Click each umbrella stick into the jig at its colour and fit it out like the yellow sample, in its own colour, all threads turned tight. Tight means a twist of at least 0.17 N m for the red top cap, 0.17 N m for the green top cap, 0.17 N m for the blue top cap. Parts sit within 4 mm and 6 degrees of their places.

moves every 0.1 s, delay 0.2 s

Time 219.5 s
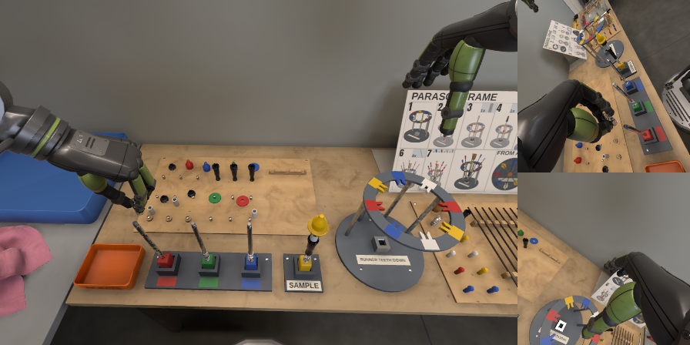C549 R563555333501600500499500600096t515488623i521606624m504606625r487607622l472604602e623541276 L446590311500600499401500484001t514461624i526443626m506448624r490457556l478458551e369553260 E500549

L499499497
L498500495
L497500494
L497500494
L497500495
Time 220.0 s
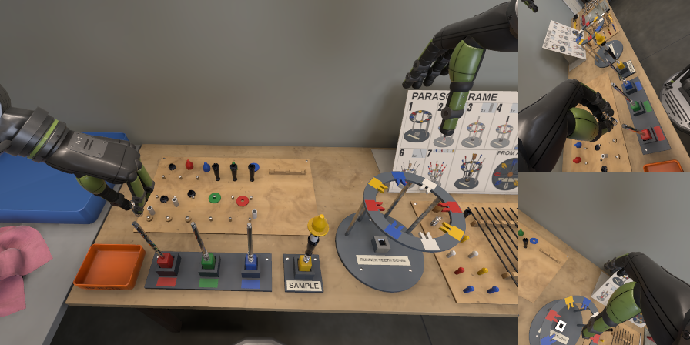C549 R563555333501600500499500600096t515488623i521606624m504606625r487607622l472604602e623541275 L446590310500600499401500484001t515461625i525442627m506447625r490457556l478458551e369553259 E500549

L497500495
L497500494
L498501495
L499502497t505488496m500501500
L499504499
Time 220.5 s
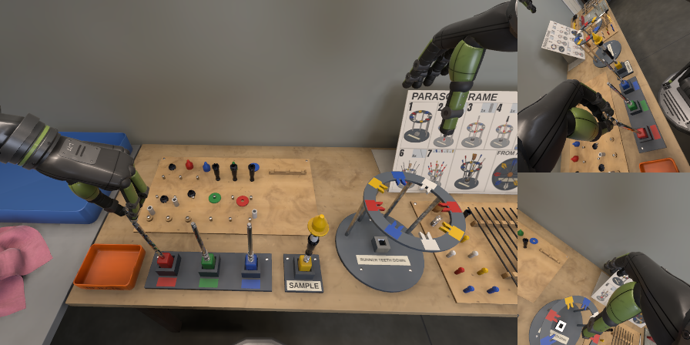C549 R563555333501600500499500600096t515488623i521606624m504606625r487607622l472604602e623541275 L444591308500600499401500484001t515461625i525442627m506447625r490457556l478458551e368554256 E500549

L500505499
L500505499
L500504499
hold
hold
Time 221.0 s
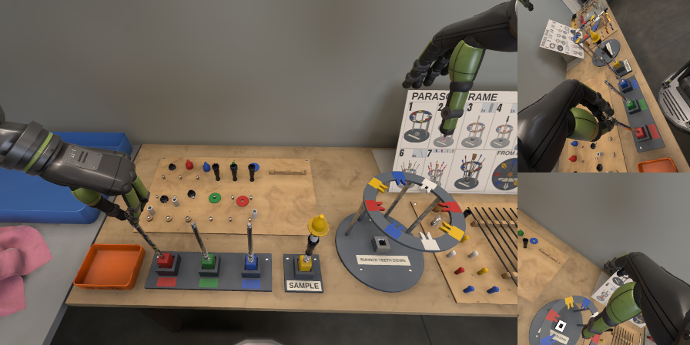C549 R563555333501600500499500600096t515488623i521606624m504606625r487607622l472604602e623541275 L444593308500600499401500484001t515461625i525442627m506447625r490457556l478458551e368554255 E500549

hold
L502513502
L503527505498500499500
L502529504492500499500
L501525503488500498500
L500525503484500497500
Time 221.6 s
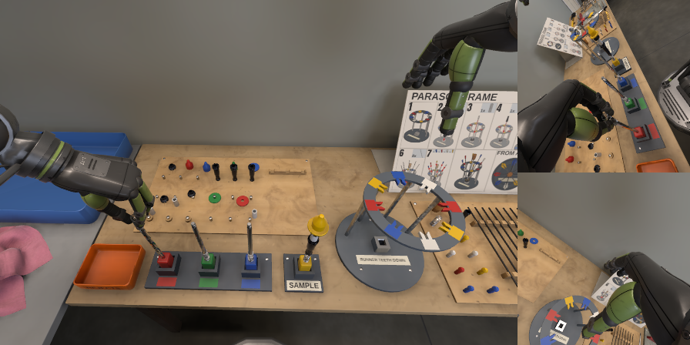C549 R563555333501600500499500600096t515488623i521606624m504606625r487607622l472604602e623541276 L444599309501600498401500484002t515461625i525442627m506447625r490457556l478458551e368556256 E500549

L500528503483500497500m500499500
L500533502484500498500e508508521
L500537501486501498500
L500538500491501499500
L500537498t501488495m501499501
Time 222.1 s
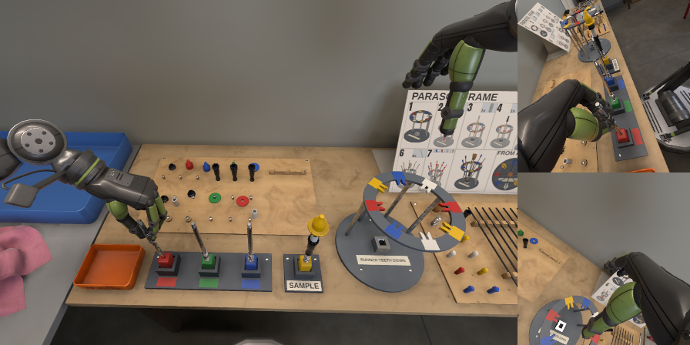C549 R563554333501600500499500600096t515488623i521606624m504606625r487607622l472604602e623541275 L444615310505595470401500483002t517462625i525442627m506448624r490457556l478458551e371560266 E500549

L500532498
L500523498500499500500t500490497i497510497
L501512498t500496499i499503499m500499500
L501504497500499500500t500501500i500499500
Lt500503500i500497500m500496501
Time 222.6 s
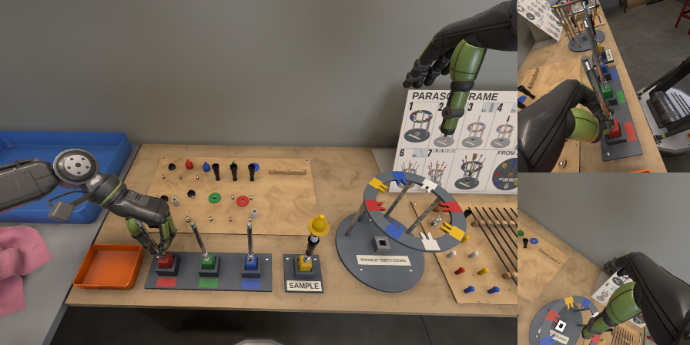C549 R563554333501600500499500600096t515488623i521606624m504606625r487607622l472604602e623541275 L444633310506592462401500484002t517463625i525442627m506448624r490457556l478458551e374566271 E500549

L500499498500501500500t500504500i500495500m500493501
Lt499506500i499494499m500488502r500502504l501502502
L501498498t498504500i499497499m500487502r500501503l501503503
Li499500499m500494501r500502507l500501504
L500498500t499500499i499502499m501500500r500501504l500501503
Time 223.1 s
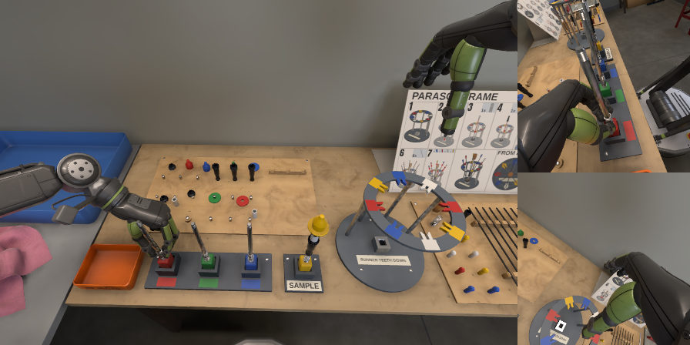C549 R563554333501600500499500600096t515488623i521606624m504606625r487607622l472604602e623541275 L444634309506592462401500484013t517468625i525437627m506442624r490457557l478459552e374567271 E500549

Lr500500504
Lm500502500r500500502l500500502
Lr500500502l500500502
Lr500500502
L500499500r500500502l501500502
Lr500501501
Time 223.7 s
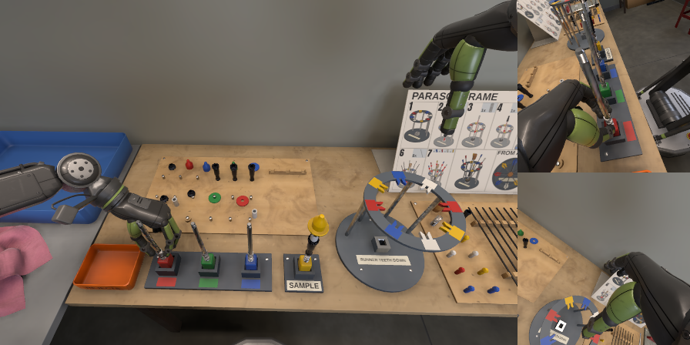C549 R563554333501600500499500600096t515488623i521606624m504606625r487607622l472604602e623541275 L444634310506592462401500484017t516469624i524437625m506437625r490459564l478461557e374567271 E500549

Lr500501501
Ll500500501
L499498506t499508500i500492500m500492500
L497496518
L501495530502498500500
L510496537504496501500t500502500e513501522
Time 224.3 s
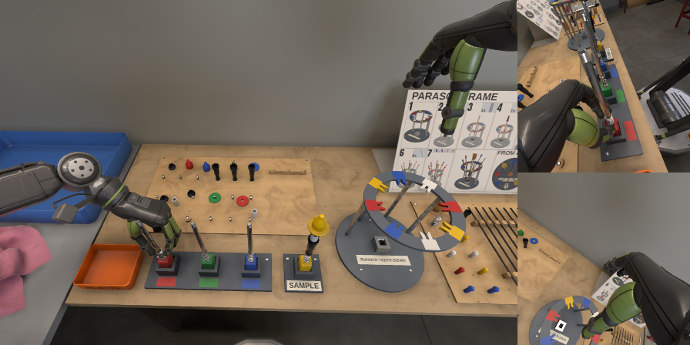C549 R563554333501600500499500600096t515488623i521606624m504606625r487607622l472604602e623541275 L444634311506592462401500484020t515471624i524435625m506436625r490460566l479461559e375567272 E500549

L520498539506494502500m500499500e516500525
L527498540508493502500e518500526
L532498539509491502500
L534498537510491503500
L535498537511491503500
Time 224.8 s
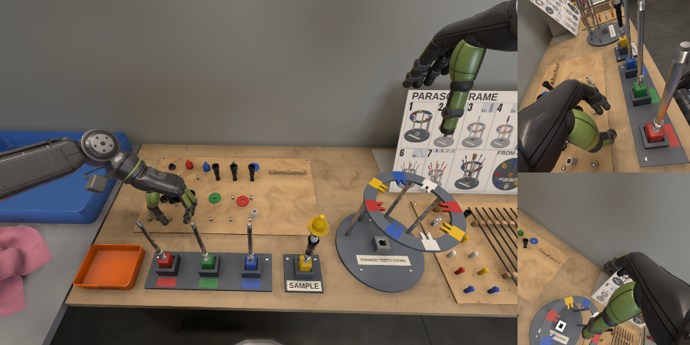C549 R563554333501600500499500600096t515488623i521606624m504606625r487607622l472604602e623541275 L451633331507595470403500476033t515477624i524429625m506429625r490460566l479461560e382568283 E500549

L534499538511492503500
L534500538509493503500e530498527
L534501538507495502500e535498528
L534501539506496502500
L534502538505496502500
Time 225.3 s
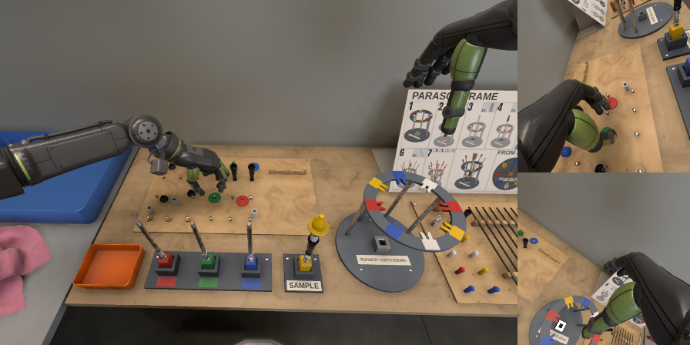C549 R563554333501600500499500600096t515488623i521606624m504606625r487607622l472604602e623541275 L469633353505599488408499462033t515477624i524429625m506429625r490460566l479461560e395567297 E500549

L534502537505496502500
L534502536505495502500
L529503531504495502500
L519505520503497501500
L509505510503498501500
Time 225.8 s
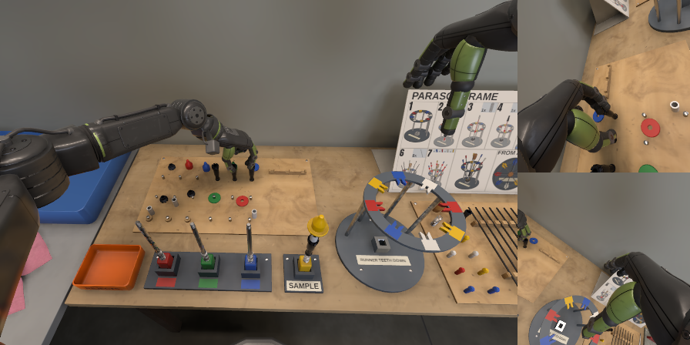C549 R563554333501600500499500600096t515488623i521606624m504606625r487607622l472604602e622541275 L487634374501600496411499455033t515477624i524429625m506429625r490460566l479461560e418569310 E500549

L502502503502499500500
hold
L499499499
hold
hold
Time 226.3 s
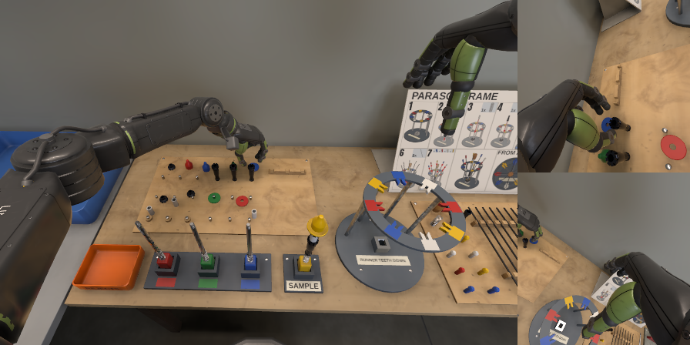C549 R563554332501600500499500600096t515488623i521606624m504606625r487607622l472604602e622541275 L493636380500600500413500452033t515477624i524429625m506429625r490460566l479461560e427571312 E500549

hold
L499499498
L498499497
hold
L498499499
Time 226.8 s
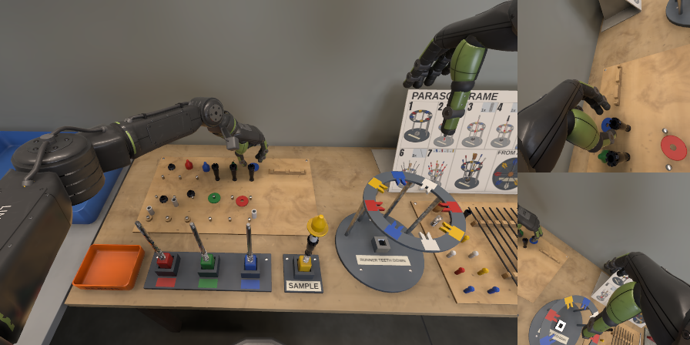C549 R563554332501600500499500600096t515488623i521606624m504606625r487607622l472604602e622541275 L493636380500600500412500452033t515477624i524429625m506429625r490460566l479461560e427571312 E500549

hold
hold
L500507498t500496500i500505500m500505500
L499515498e506506500
L499518498t500496500
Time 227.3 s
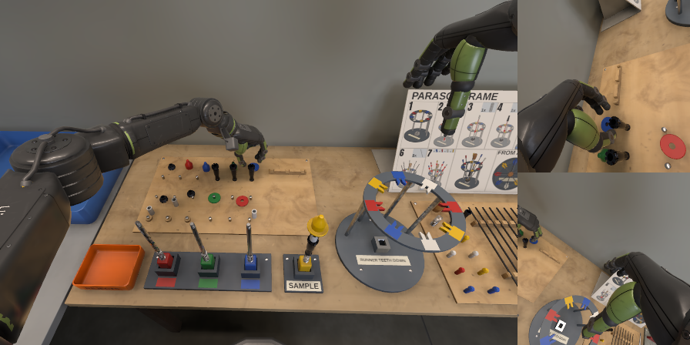C549 R563554332501600500499500600096t515488623i521606624m504606625r487607622l472604602e622541275 L492636380500600500412500452033t515477624i524429625m506429625r490460566l479461560e427571312 E500549

L499515498500499500500i500501500r500500499
L499510498t501493499i500503499m500503499r500500498l500500498
L499504498t500497500i500505500m500505500r500499500l501500500
Lt500497500i500504500r500500501
L499499499500499500500t500498501i500503501m500504501l500500501
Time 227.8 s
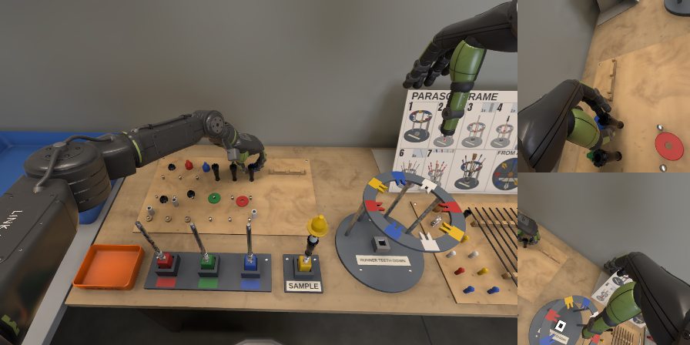C549 R563555332501600500499500600096t515488623i521606624m504606625r487607622l472604602e622541275 L492645380500600499413499451021t515471624i524435625m506435625r490460565l478461559e429575312 E500549

Li500504500m500504500
L500498499500501500500t500496500i500505500m500505500
Lt500495500i500506500m500505500
Lt500499500i500500499m500505500
Lt500497499i499503499m500501499
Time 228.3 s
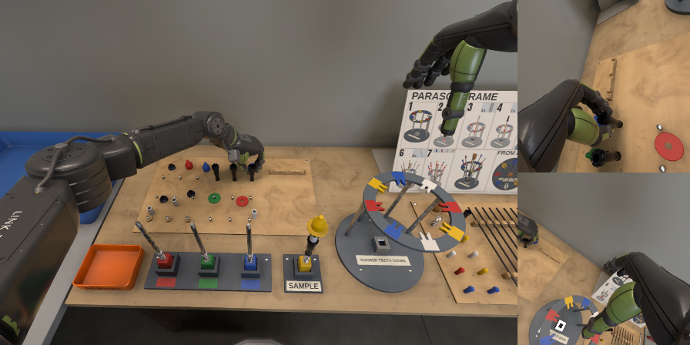C549 R563555332501600500499500600096t515488623i521606624m504606625r487607622l472604602e622541275 L492645380500600499413499451011t515468625i524440626m506442625r490460566l478461560e429575312 E500549

Lt501492497i499504498m500501498r500500499l501500499
L499497499t501489497i499506499m500502498r500500497l501500497
L499488498
L499477496500501500500m500504499r500500497l501500497
L499471486500503500500i499507498r500500497l501500497
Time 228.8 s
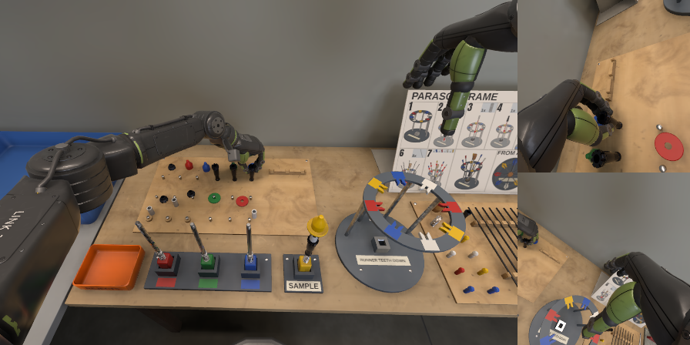C549 R563555332501600500499500600096t515488623i521606624m504606625r487607622l472604602e622541275 L493645380500600499413499451009t515466624i524441626m506444625r490460565l479461558e429575312 E500549

L499469475500506500500r500500497
L499466466500508500500t501490497r500500497l500500498e473476496
L500463461500510500500t501489497m500504498r500500497l500500498
L500462458500512500500t501488496i498507497
L500462457500513500500r500499498l500499498
